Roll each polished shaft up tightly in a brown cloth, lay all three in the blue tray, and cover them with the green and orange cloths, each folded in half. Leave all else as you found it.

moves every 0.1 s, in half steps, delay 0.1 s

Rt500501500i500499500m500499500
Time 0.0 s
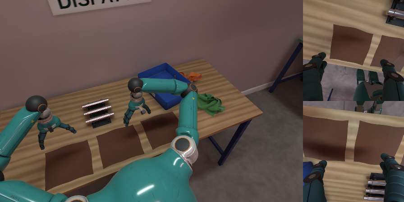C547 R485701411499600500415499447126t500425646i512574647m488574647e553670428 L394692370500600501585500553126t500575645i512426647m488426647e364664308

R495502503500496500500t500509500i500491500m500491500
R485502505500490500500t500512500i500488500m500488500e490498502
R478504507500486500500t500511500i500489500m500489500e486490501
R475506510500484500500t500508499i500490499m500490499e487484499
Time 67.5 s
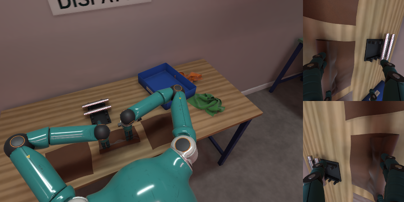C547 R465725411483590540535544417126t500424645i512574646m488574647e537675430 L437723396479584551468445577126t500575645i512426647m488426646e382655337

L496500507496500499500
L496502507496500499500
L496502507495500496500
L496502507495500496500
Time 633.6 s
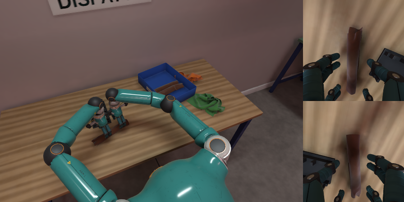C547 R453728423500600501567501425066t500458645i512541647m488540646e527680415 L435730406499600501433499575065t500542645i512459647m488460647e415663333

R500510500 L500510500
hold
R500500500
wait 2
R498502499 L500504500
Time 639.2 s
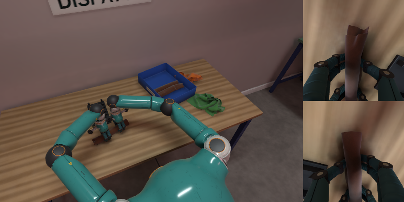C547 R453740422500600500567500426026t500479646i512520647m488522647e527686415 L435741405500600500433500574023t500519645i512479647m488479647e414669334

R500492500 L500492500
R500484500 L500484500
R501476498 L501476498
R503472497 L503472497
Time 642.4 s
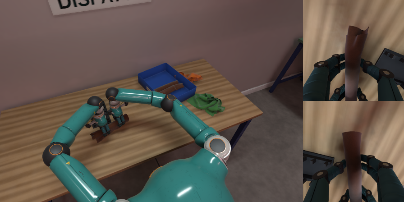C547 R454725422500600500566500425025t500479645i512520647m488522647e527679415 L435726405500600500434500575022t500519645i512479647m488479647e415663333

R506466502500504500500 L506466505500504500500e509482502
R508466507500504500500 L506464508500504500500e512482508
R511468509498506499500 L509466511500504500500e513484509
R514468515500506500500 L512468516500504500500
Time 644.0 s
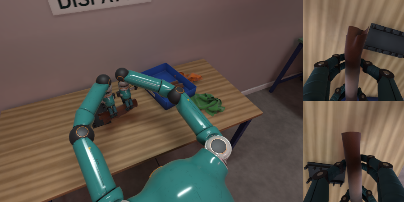C547 R467707438500600499556500417025t500479645i512520647m488522647e536669420 L446708424500600499444501583022t500519645i512479647m488479647e437657350

R502496501
hold
hold
hold
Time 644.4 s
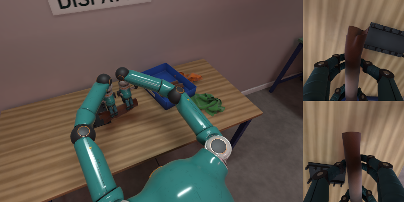C547 R467707438500600500557500418025t500479645i512520647m488522647e536669420 L446708424500600500444500583022t500519645i512479647m488479647e437657350

hold
hold
hold
hold
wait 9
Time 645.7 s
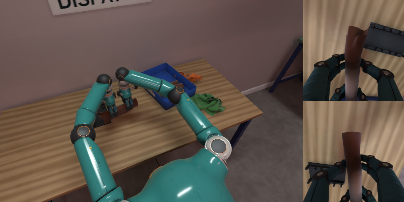C547 R467707438500600500557500418025t500479645i512520647m488522647e536669420 L446708424500600500444500583022t500519644i512479647m488479647e437657350

B500499500
hold
R503496500500502500500 B500498500
B500497500
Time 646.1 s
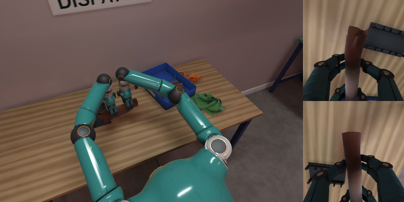C547 R467707438500600500557500418025t500479645i512520647m488522647e536669420 L447708424500600500444500583022t500519644i512479647m488480647e437657350

B500496500
B500495500
B500495500
B500495500
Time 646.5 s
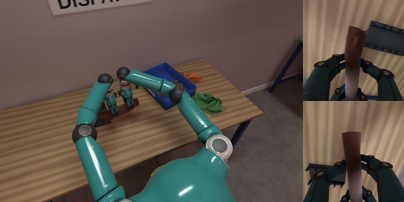C547 R468707439500600500556500417025t500479645i512520647m488522647e538669421 L448708425500600500444500583022t500519644i512479647m488480647e438657351

B499494500
B499493500
B500492500
B500492500
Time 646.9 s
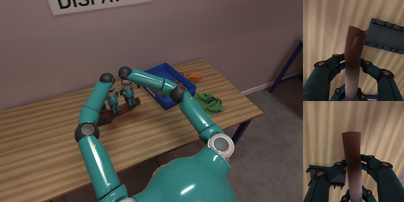C547 R471707441500600500556500417025t500479645i512520647m488522647e541669423 L451708427500600500444500583022t500519644i512479647m488480647e441657353

L500498500 B500491500
B500491500
B499491500
B499490499
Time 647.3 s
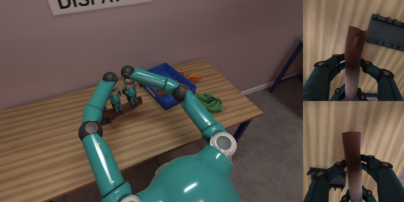C547 R474707443500600500556500417025t500479645i512520647m488522647e544669425 L454708429500600500444500583022t500519644i512479647m488480647e445657355

B500490499
B500490500
B500490500
B499489500
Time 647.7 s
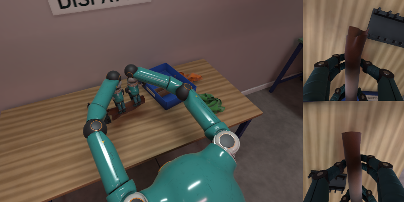C547 R478707445500600500556500417025t500479645i512520647m488522647e548669427 L458708431500600500444500583022t500519644i512479647m488480647e448657358

B499489500
B499489500
B500489500
B500489500
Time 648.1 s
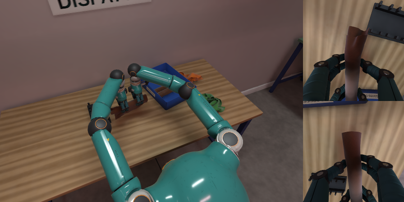C547 R483707448500600500556500417025t500479645i512520647m488522647e552669429 L462708434500600500444500583022t500519644i512479647m488480647e453657360

B500489500
B500489500
B499490500
B499490500
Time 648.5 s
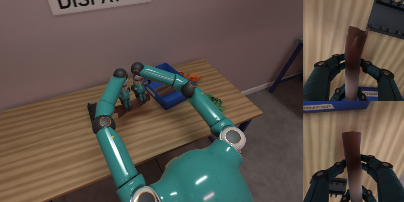C547 R486707450500600500556500417025t500479645i512520647m488522647e555669431 L466708436500600500444500583022t500518644i512479647m488480647e456657362

B500490500
B500490500
B500491500
B500491500
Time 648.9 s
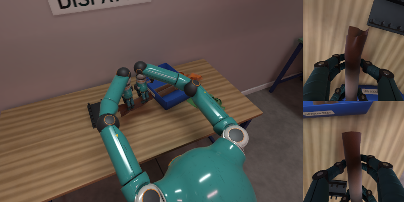C547 R490707453500600500556500417025t500479645i512520647m488522647e560669434 L470708439500600500444500583022t500518644i512479647m488480647e460657365

B499492500
Li500526489 B499492500
B500493499
B500493499
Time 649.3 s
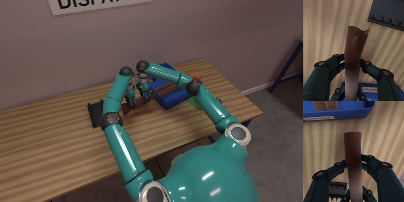C547 R493707454500600500556500417024t500480645i512520647m488522647e563669436 L473708440500600500444500583020t500517644i512480647m488480647e463657367

B500494500
B500495501
B500496500
B500496500
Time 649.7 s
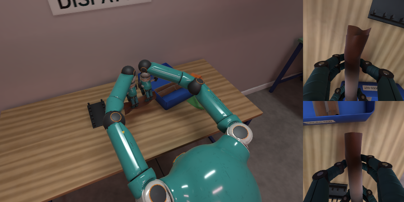C547 R495707456500600500556500417023t500480645i512520647m488522648e565669437 L475708442500600500444500583020t500517644i512480647m488480647e465657368

B500496500
hold
B499498500
hold
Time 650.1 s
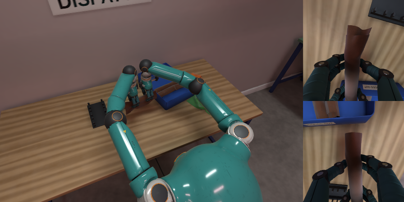C547 R496707457500600500556500417023t500481644i512520647m488522648e566669438 L476708443500600500444500583020t500517644i512480647m488480647e466657368

B500498500
B500494500
B500486500
B499479499
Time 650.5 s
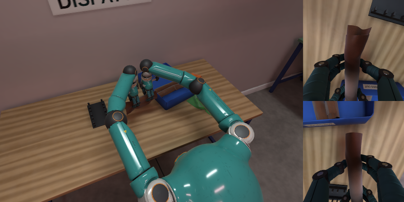C547 R497707457500600500556500417023t500481645i512520647m488522648e567669438 L477708443500600500444500583020t500517644i512480647m488480647e467657369

R506498502 B499477499
B499481500
B500490500
hold
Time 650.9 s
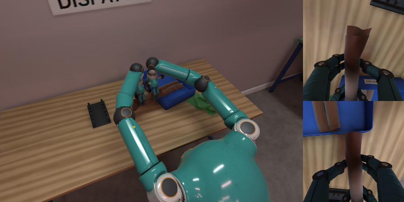C547 R506707463500600499556500417023t500481644i512519647m488522648e575669443 L486708448500600500444500583020t500517644i512480647m488480647e476657374

hold
B500500500
B500498500
B500497500
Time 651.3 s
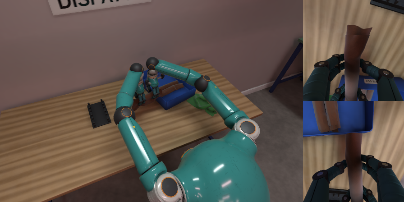C547 R505707462500600500556500417023t500481644i512519647m488522647e575669443 L485708448500600500444500583020t500517644i512480647m488480647e475657374

B500496500
B499496500
B499495500
B500495500
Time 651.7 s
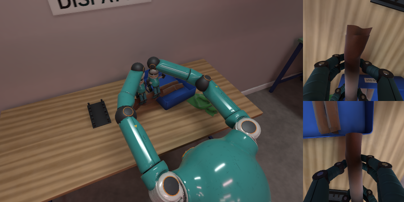C547 R507707463500600500556500417023t500481644i512519647m488522647e577669444 L487708449500600500444500583020t500517644i512480647m488480647e477657375

B500494500
B500494500
B500493500
B500493500
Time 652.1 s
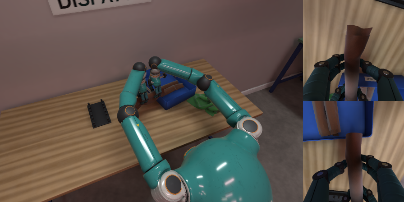C547 R509707465500600499556500417023t500481644i512519647m488522648e579669446 L489708450500600500444500583020t500517644i512480647m488480647e479657377

B500493500
B499492500
B499491500
B500491500
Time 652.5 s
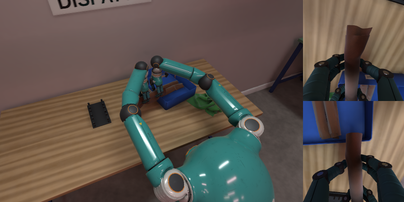C547 R512707466500600500556500417023t500481644i512519647m488522648e582669447 L492708452500600500444500583020t500517644i512480647m488480647e482657378

B500491500
B500490500
Ri500474488 B499490500
B499490500
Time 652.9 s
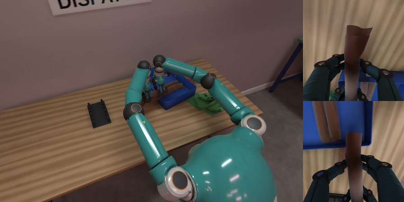C547 R516707468500600500556500417023t500481644i512519647m488522648e586669450 L495708454500600500444500583020t500517644i512480647m488480647e486657381

B500490500
B500489500
B500489499
B499489499
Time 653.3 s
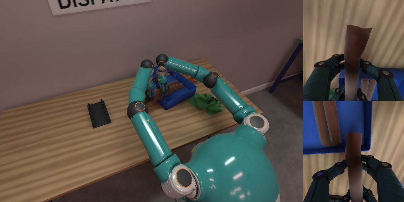C547 R519707470500600500556500417023t500481644i512519647m488522647e589669452 L499708456500600500444500583020t500517644i512480647m488480647e489657382

B499489500
B500489500
B500489500
B500489500
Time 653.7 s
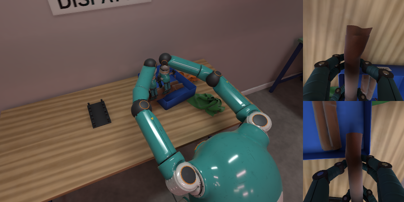C547 R524707473500600500556500417023t500481644i512519647m488522647e594669455 L504708459500600500444500583020t500517644i512480647m488480647e494657386

B499489500
B499489500
B500490500
B500490500
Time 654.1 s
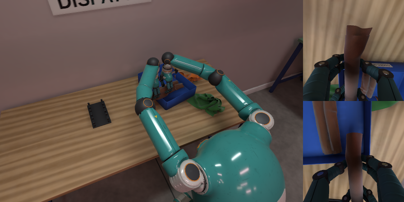C547 R528707476500600500556500417023t500481644i512519647m488522647e598669457 L508708462500600500444500583020t500517644i512480647m488480647e498657388

B500490500
B499490500
B499490500
B500490500
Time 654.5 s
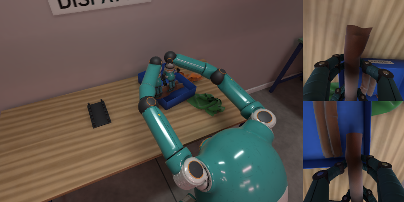C547 R532707478500600500556500417023t500481644i512519647m488522647e602669459 L511708464500600500444500583019t500517644i512480647m488480647e502657390

B500491500
B500491500
B500491500
B499492500
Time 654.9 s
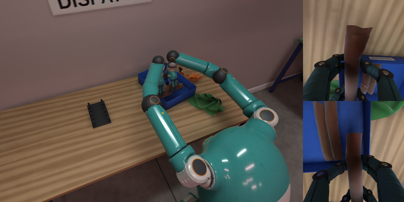C547 R535707480500600500556500417023t500481644i512519647m488522647e605669462 L515708466500600500444500583019t500517644i512480647m488480647e505657393

B499493499
B500493499
B500494500
B500494500
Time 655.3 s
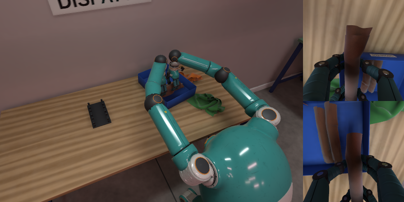C547 R538707482500600500555500417023t500481644i512519647m488522647e607669463 L518708468500600500444500583019t500517644i512480647m488480647e507657394

B500494500
B500495500
B500496500
B500497500
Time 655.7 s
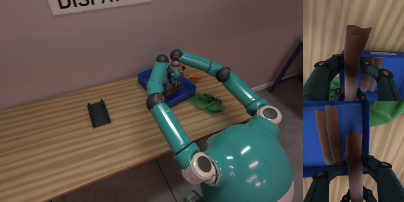C547 R540707483500600499555500417022t500481644i512519647m488522647e610669464 L520708469500600500444500583019t500516644i512480647m488480647e510657395

Rt500530485 B500497500
hold
B499498500
Lt500473486
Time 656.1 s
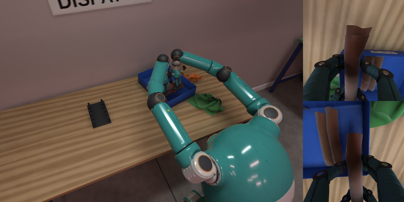C547 R541707484500600500555500417022t500481644i512519647m488522647e610669465 L521708470500600500444500583019t500516644i512480647m488480647e510657396

hold
B500496500
B500490500
B500482500
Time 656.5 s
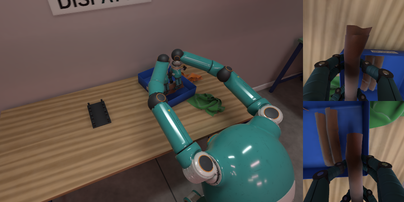C547 R542707484500600500555500417022t500481644i512519647m488522647e612669466 L521708470500600500444500583019t500516644i512480647m488480647e512657397

B499475500
B499470500
B499468499
B499469499
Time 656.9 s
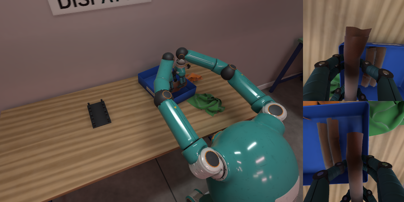C547 R552707490500600500556500417022t500481644i512519647m488522647e623669472 L531708476500600500444500583019t500516644i512480647m488480647e523657403

B499472500
B499476500
B499482500
B499490500
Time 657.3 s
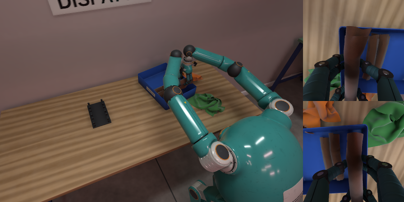C547 R562707497500600499555500417022t500482644i512519647m488522647e632669478 L542708483500600500445500583019t500516644i512480647m488480647e532657409

hold
hold
hold
hold
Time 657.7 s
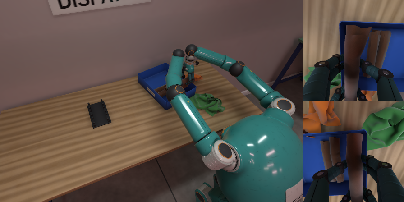C547 R563707497500600500555500417022t500482644i512519647m488522647e633669478 L543708483500600500444500583019t500516644i512480647m488480647e533657409

hold
hold
hold
hold
hold
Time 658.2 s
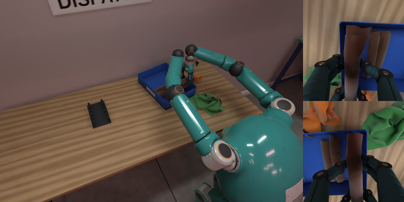C547 R563707497500600500555500417022t500482644i512519647m488522647e633669478 L543708483500600500444500583019t500516644i512480647m488480647e532657409

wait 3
R499498502 L499498502
R497500503 L497500503
R496504505 L495504503
R493506505 L493504505
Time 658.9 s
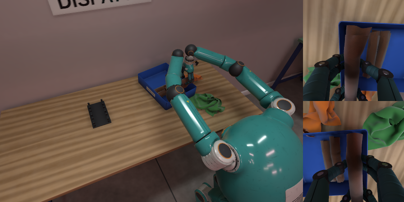C547 R563707498500600499555500417022t500482644i512519647m488522647e632669477 L542709484500600500444500583019t500516644i512480647m488480647e533658410

R493508508 L492506506
R492508509 L491508508
R492510509 L489510509
R491512511 L489512509
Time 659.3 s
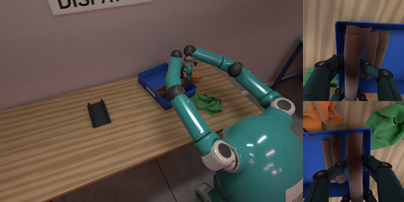C547 R561709499500600499555499417022t500482644i512519647m488522647e630670476 L541711485500600500444500583019t500516644i512480647m488480647e534659411

R492514509502498501500 L492512509
R492516509 L491514508502498501500
R493516508 L493516508
R493518508 L493518508
